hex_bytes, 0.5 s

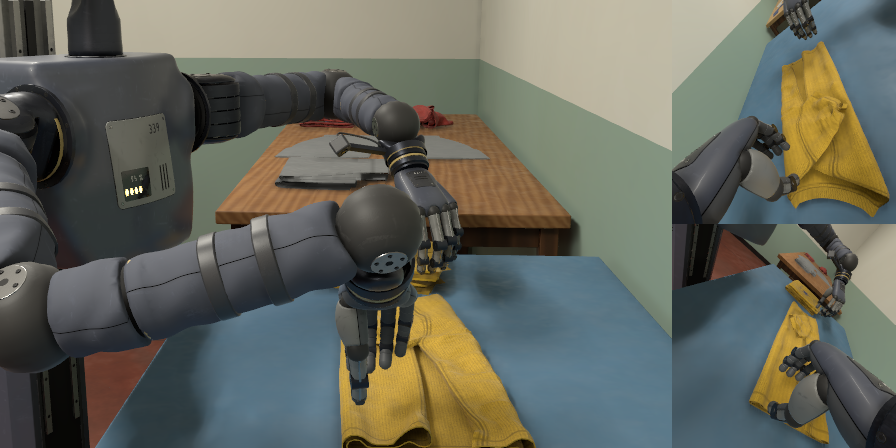R 24 357 839, 0 99 11, 3 -11 99, 46, tips 15 17 125, 21 77 125, 4 77 126, -13 78 122, -28 80 109. L 121 357 1261, 2 100 -7, -35 7 93, 36, tips 15 -21 124, 21 -72 125, 4 -73 125, -13 -73 122, -28 -75 109. Base. Camera 438, 0 23 97, 100 0 0

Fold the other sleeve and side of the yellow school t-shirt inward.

80080080080080080085F8008008008008008008008008008008008008008008008207DD8F47AA7F46DCA03800800800800800800800800800800800800800800800800800800
